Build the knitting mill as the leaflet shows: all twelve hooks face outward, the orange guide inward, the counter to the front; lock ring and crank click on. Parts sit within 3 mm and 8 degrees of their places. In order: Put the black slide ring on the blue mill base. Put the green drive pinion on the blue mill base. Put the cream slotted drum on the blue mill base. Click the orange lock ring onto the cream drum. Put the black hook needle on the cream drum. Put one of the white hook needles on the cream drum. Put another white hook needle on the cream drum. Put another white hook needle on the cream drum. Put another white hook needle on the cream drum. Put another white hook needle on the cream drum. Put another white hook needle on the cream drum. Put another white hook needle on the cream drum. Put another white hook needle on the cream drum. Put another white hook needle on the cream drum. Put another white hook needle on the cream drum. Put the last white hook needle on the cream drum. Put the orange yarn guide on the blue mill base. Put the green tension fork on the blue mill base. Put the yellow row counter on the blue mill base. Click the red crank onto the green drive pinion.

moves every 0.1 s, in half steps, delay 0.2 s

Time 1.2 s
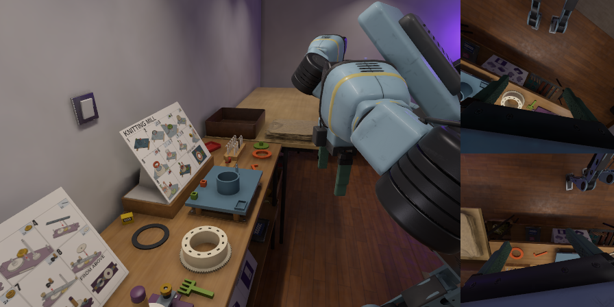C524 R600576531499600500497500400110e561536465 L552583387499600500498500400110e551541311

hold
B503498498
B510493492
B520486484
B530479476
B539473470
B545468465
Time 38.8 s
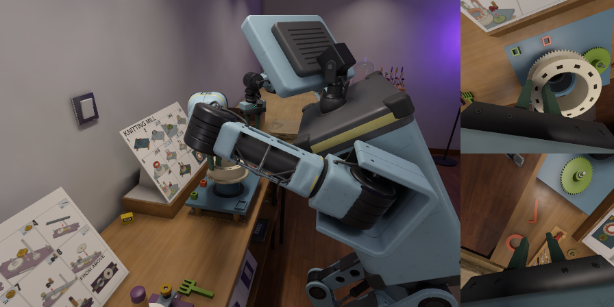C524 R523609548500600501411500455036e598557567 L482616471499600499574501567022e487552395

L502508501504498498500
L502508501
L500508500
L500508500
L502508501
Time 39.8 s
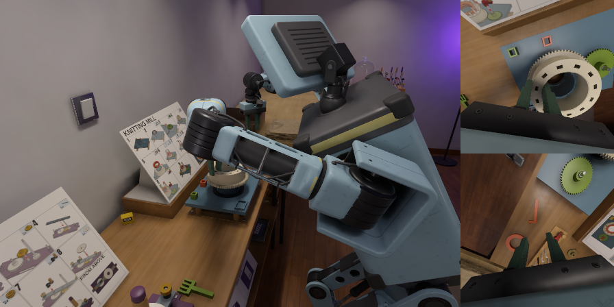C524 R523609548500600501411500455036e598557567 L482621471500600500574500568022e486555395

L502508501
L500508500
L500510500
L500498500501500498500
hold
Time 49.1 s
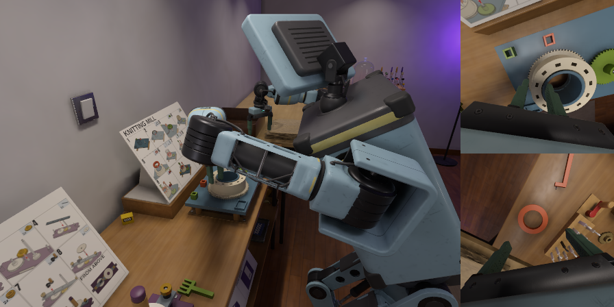C524 R536625586500600500412500452110e611583570 L482628470500600501574500568034e485559395

R500576500 L476472414
R500586500 L472478400
R500582500 L470482397
R498568499500500500500 L471482395e501488400
R499548497 L471482395e509488399
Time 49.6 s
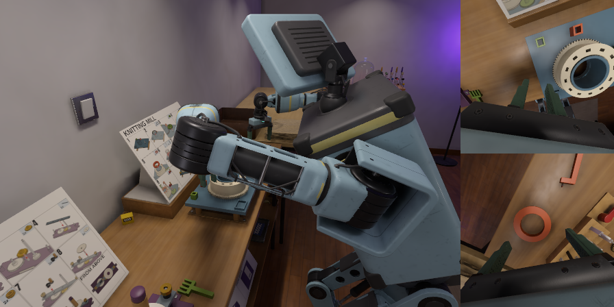C524 R536641586500600500412500452110e612585570 L476620450500600501574499568034e482554377

R500524500 L471482395e513494404
L471482395
L471482395
L471482395
L470482394
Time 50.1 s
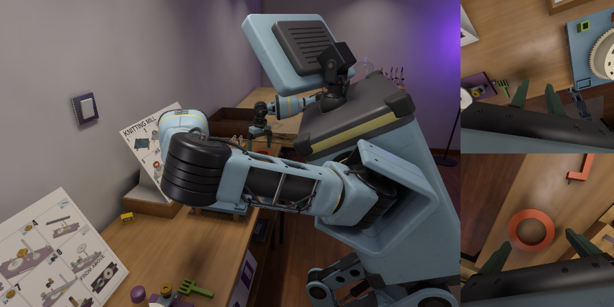C524 R536650586500600500412500452110e611587570 L468615422500600501574499568034e485552349

L470482397e535508421
L473484403e536506431
L477484412
L480488431
L484490450
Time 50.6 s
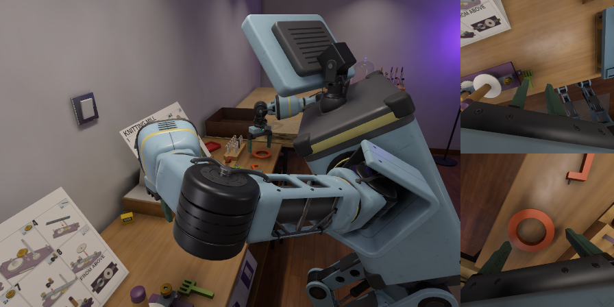C524 R536650586500600500412500452110e611587570 L461611394500600501574499568034e493555326

L491496473
hold
L500500500
hold
R503498499
R507494500
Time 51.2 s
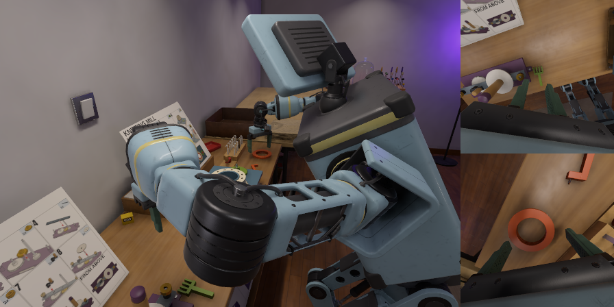C524 R536650586500600500412500452110e611587570 L458609385500600500574500568034e497557319

R513494498
R515504498
R515516498
hold
hold
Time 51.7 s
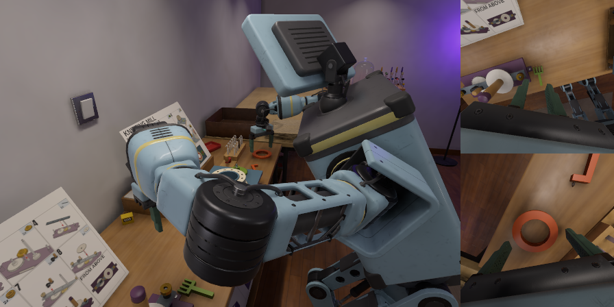C524 R539650586500600500412500452110e613585569 L458609385500600500574500568034e497557319

R500500500
hold
R500504500
R500516500498498499500
R500526500
R500528500
R500524500
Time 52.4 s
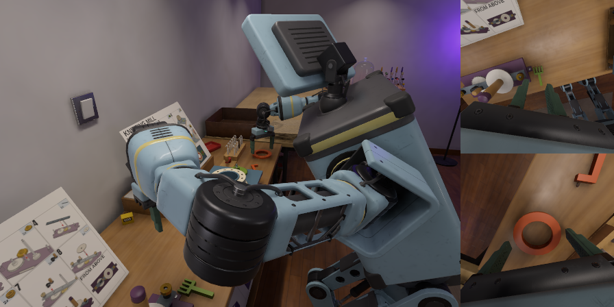C524 R540653586500600500412500452110e614585569 L458609385500600500574500568034e497557319

hold
R500504500
hold
hold
R500500500500500500460
R500500500500500500460
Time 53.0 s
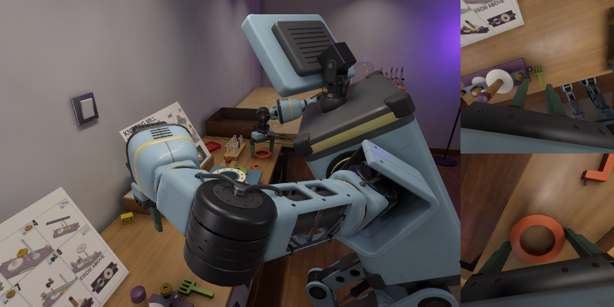C524 R540658585501600499412500452110e613587569 L458609385500600500574500568034e497557319

R500500500500500500460
R500500500500500500490
R498494499500500500490
R499472497500500500490
R496446491
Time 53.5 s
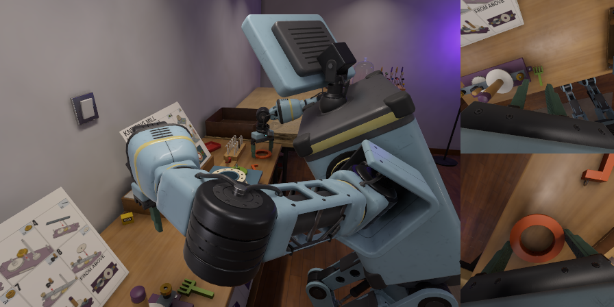C524 R540657585501600499412500452101e613587569 L458609385500600500574500568034e497557319

R490426475500496500500
R483420456500494500500
R474426436500492500500
R467438421500490500500
R463452408500488500500
